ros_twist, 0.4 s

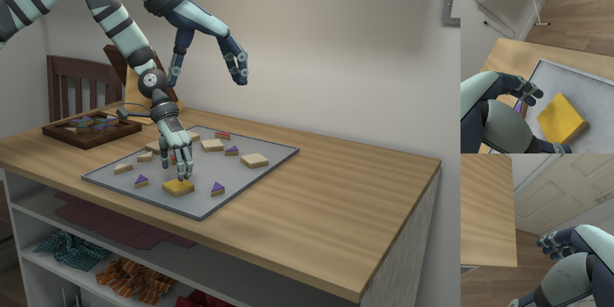R 480 -252 337, 0 0 -100, 100 0 0, 81, tips 13 -10 103, 18 89 104, 3 90 105, -11 90 102. L 481 55 57, -1 0 -100, -38 93 1, 62, tips 13 -2 104, 20 -76 105, 5 -77 105, -8 -34 55. Base. Camera 318 -913 499, 27 88 -38, 96 -29 0

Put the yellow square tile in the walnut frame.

right_twist: {linear: {x: 0.000, y: 0.000, z: 0.000}, angular: {x: 0.01, y: 0.00, z: 0.00}}
right_gripper: {position: 0.081}
right_thumb: {thumb_x: 0.000, thumb_y: 0.000, thumb_z: 0.000}
right_index: {index_x: 0.000, index_y: 0.000, index_z: 0.000}
right_middle: {middle_x: 0.000, middle_y: 0.000, middle_z: 0.000}
right_ring: {ring_x: 0.000, ring_y: 0.000, ring_z: 0.000}
left_twist: {linear: {x: 0.010, y: -0.022, z: -0.009}, angular: {x: 0.01, y: 0.00, z: 0.02}}
left_gripper: {position: 0.062}
left_thumb: {thumb_x: 0.000, thumb_y: 0.000, thumb_z: 0.000}
left_index: {index_x: 0.000, index_y: 0.000, index_z: 0.000}
left_middle: {middle_x: 0.000, middle_y: 0.000, middle_z: 0.000}
left_ring: {ring_x: 0.000, ring_y: 0.000, ring_z: 0.000}
cmd_vel: {linear: {x: 0.000, y: 0.000}, angular: {z: 0.000}}
